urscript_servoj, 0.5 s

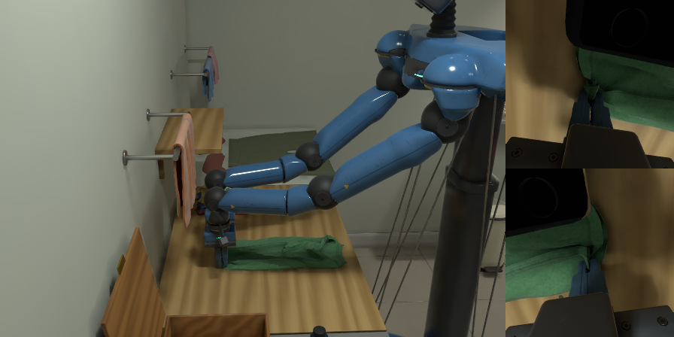R joints -12 45 43 4 -91 -78, 648 -74 17, -7 6 -100, 100 0 -7, 3. L joints -16 46 40 4 -89 -75, 649 42 18, -5 -5 -100, -100 0 5, 7. Torso joints 657. Base. Camera 602 1425 901, -3 -92 -38, -100 4 -1
servoj([-0.2147, 0.7827, 0.7444, 0.0752, -1.5804, -1.3555]) # right
rq_move(246) # right
servoj([-0.2728, 0.8083, 0.7020, 0.0646, -1.5450, -1.3039]) # left
rq_move(236) # left
set_torso([0.657])
set_base([0.000, 0.000, 0.0000])

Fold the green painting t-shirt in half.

servoj([-0.2178, 0.7430, 0.8202, 0.0692, -1.6042, -1.3505]) # right
rq_move(253) # right
servoj([-0.2778, 0.7676, 0.7746, 0.0574, -1.5675, -1.2976]) # left
rq_move(235) # left
